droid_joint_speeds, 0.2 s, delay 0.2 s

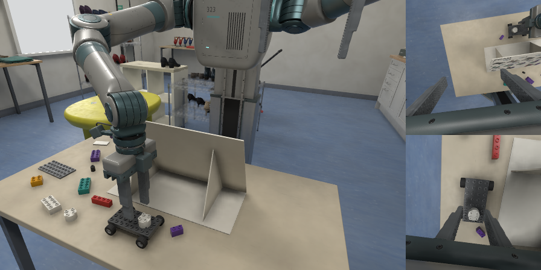R joints 80 10 -107 68 87 -68 -27, 678 -23 827, 0 0 -100, -100 4 0, 50. L joints 114 50 -95 108 109 -99 58, 551 287 1215, 0 0 -100, 0 -100 0, 128. Torso joints 781. Base. Camera 1050 301 1249, -84 -34 -42, -39 92 3

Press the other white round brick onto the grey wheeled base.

[-0.03, 0.33, -0.03, -0.02, 0.02, 0.09, 0.20, 0.61, 0.00, 0.01, 0.00, 0.00, 0.00, 0.00, -0.01, 0.00, 0.000, 0.000, 0.000, 0.00]
